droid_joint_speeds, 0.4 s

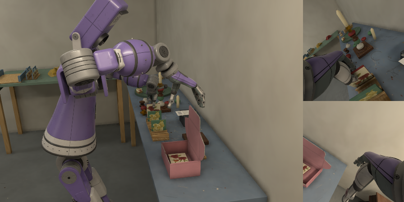R joints 17 114 8 126 93 -57 44, 391 -314 1228, 0 0 -100, 100 0 0, 96, tips 15 -12 123, 21 106 124, 4 106 125, -13 107 122. L joints 42 67 -47 95 34 -93 113, 397 502 922, 0 1 -100, -2 -100 -1, 4, tips 15 -38 124, 23 -57 125, 7 -57 125, -10 -40 59. Torso joints 521. Base. Camera 113 -1342 1624, 14 93 -34, 99 -16 -3

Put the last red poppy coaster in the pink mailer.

[0.00, 0.00, 0.00, 0.00, 0.00, 0.00, 0.00, 0.00, 0.000, 0.000, 0.000, 0.000, 0.000, 0.000, 0.000, 0.000, 0.000, 0.000, 0.000, 0.000, 0.15, 0.18, -0.03, 0.44, -0.16, 0.01, -0.56, 1.00, 0.000, 0.000, 0.000, 0.000, 0.000, 0.000, 0.000, 0.000, 0.000, 0.000, -0.003, -0.004, 0.000, 0.000, 0.000, 0.000]
